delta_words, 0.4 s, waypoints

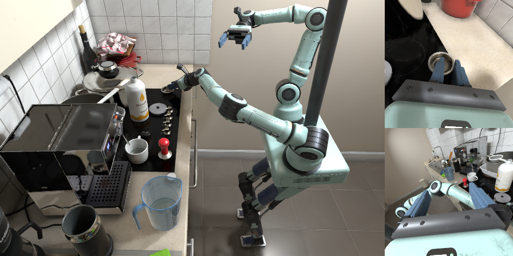R 169 460 1051, -44 17 -88, -88 13 46, 94. L -108 744 1175, -71 52 47, 56 0 83, 24. Camera 788, 0 67 75, 100 0 0

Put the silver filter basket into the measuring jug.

R right 0 tipaway 0 L left 9 down 16 away 6 tipaway 0
